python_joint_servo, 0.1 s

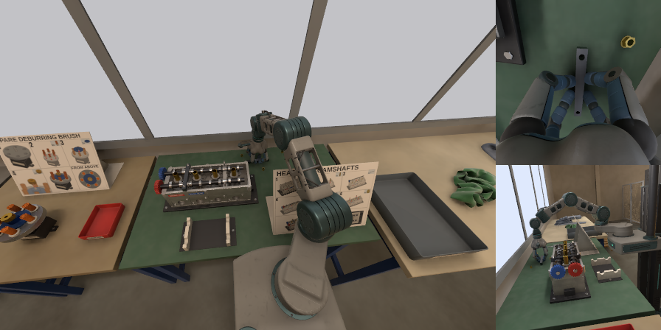R joints 30 -44 54 69 0 57 51, 682 34 22, 0 0 -100, 80 -60 0, 23, tips 0 -17 157, 26 0 157, 0 25 156, -22 0 156. Torso joints 574. Base. Head -6 49. Camera 18 155 743, 66 -7 -75, -10 -99 0
arm.servo_j([0.524, -0.762, 0.944, 1.204, -0.005, 0.996, 0.888])
arm.gripper.move(0.023)
arm.move_thumb(0.000, -0.017, 0.157)
arm.move_index(0.026, 0.000, 0.157)
arm.move_middle(0.000, 0.025, 0.156)
arm.move_ring(-0.022, 0.000, 0.156)
torso.move(0.574)
base.move(0.000, 0.000, 0.000)
head.move(-0.101, 0.850)

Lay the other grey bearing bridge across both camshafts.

arm.gripper.move(0.006)
arm.move_thumb(0.000, -0.002, 0.148)
arm.move_index(0.002, 0.000, 0.144)
arm.move_middle(0.000, 0.004, 0.145)
arm.move_ring(-0.002, 0.000, 0.145)
head.move(-0.104, 0.850)
